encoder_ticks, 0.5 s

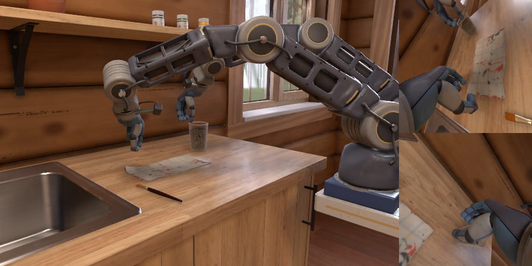R joints -33 46 21 65 -53 54 72, 737 284 132, 0 0 -100, 100 -3 0, 32, tips 12 17 104, 18 62 105, 4 62 106, -10 62 102. L joints 52 52 4 61 35 73 -106, 664 527 81, 0 1 -100, -72 69 0, 16, tips 14 -19 91, 14 -59 91, 5 -37 62, -8 -34 55. Torso joints 534. Camera -30 964 292, 70 -68 -20, -70 -72 0
1675,2572,2288,2789,1445,2666,2872,32,12,17,104,18,62,105,4,62,106,-10,62,102,2642,2636,2096,2740,2448,2880,846,16,14,-19,91,14,-59,91,5,-37,62,-8,-34,55,534

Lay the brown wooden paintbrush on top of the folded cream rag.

1691,2502,2283,2896,1447,2636,2902,33,12,17,105,18,62,106,4,62,106,-10,62,102,2686,2677,2120,2666,2361,3057,669,16,14,-19,91,14,-59,91,5,-37,62,-8,-34,55,534
